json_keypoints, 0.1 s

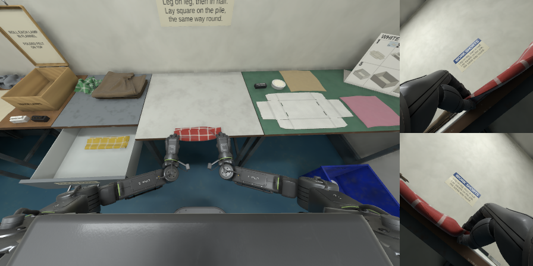R 503 -96 792, 84 7 -53, 53 5 85, 1, tips 12 28 105, 17 42 105, 3 42 106, -10 38 103, -24 40 92. L 496 116 793, 85 -1 -53, -53 1 -85, 0, tips 13 -30 106, 17 -43 106, 4 -43 108, -10 -39 102, -23 -40 92. Base. Head 0 56. Camera 123 0 1388, 56 0 -83, 0 -100 0
{"right": {"points": [401.6, -104.6, 856.2, 497.2, -96.1, 783.4, 508.5, -95.1, 801.5], "thumb": [12.1, 28.2, 105.4], "index": [17.0, 42.2, 105.5], "middle": [2.9, 42.2, 106.4], "ring": [-10.3, 38.2, 102.7], "little": [-23.5, 40.1, 91.9]}, "left": {"points": [394.1, 117.6, 856.3, 490.6, 116.0, 784.3, 501.2, 115.8, 801.3], "thumb": [13.3, -30.4, 106.0], "index": [17.5, -43.4, 105.9], "middle": [4.3, -42.6, 107.7], "ring": [-10.1, -38.6, 102.4], "little": [-23.1, -39.9, 91.9]}, "base": [0.0, 0.0, 0.000], "head": [-0.003, 0.978]}

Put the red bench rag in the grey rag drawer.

{"right": {"points": [403.5, -105.5, 863.2, 498.1, -97.0, 789.1, 509.0, -96.1, 806.0], "thumb": [14.4, 48.6, 97.8], "index": [16.4, 30.5, 100.7], "middle": [3.9, 35.7, 103.3], "ring": [-10.3, 37.8, 102.6], "little": [-23.4, 40.6, 91.9]}, "left": {"points": [396.0, 117.7, 862.3, 491.2, 116.0, 788.6, 502.1, 115.9, 805.3], "thumb": [14.7, -52.2, 98.1], "index": [16.2, -33.0, 101.8], "middle": [4.2, -33.9, 103.6], "ring": [-10.1, -38.5, 102.4]}, "base": [0.0, 0.1, 0.000], "head": [-0.005, 0.978]}
